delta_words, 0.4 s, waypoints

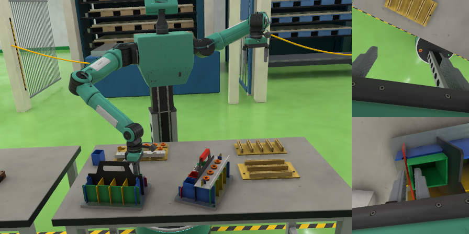R -216 733 1261, -1 100 -2, -14 -2 -99, 15. L 415 315 1690, 0 100 0, -97 0 -24, 110. Base. Camera 815, -2 34 94, 100 5 0

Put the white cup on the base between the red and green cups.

R left 3 up 24 away 7 tipaway 0 L right 1 tipaway 0 B500500500
